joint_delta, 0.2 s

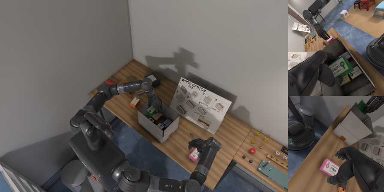R joints 60 48 -53 68 95 -86 -77, 505 -331 898, 0 -13 -99, 1 99 -13, 76, tips 15 1 125, 21 92 125, 4 92 126, -13 93 122, -28 94 107. L joints 78 27 -65 80 94 -84 -40, 501 69 1021, 0 14 -99, 2 99 14, 50, tips 15 -14 124, 21 -79 125, 4 -79 125, -12 -78 122, -27 -75 110. Torso joints 329. Base. Camera -134 -522 2273, 42 45 -78, 70 -71 -3

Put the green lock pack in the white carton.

R500500500500500500500499i500500500m500500500r500500500l500499500 L440512487510468545470486t500482497i500510499m500506499r500503500l500500500 B500500500
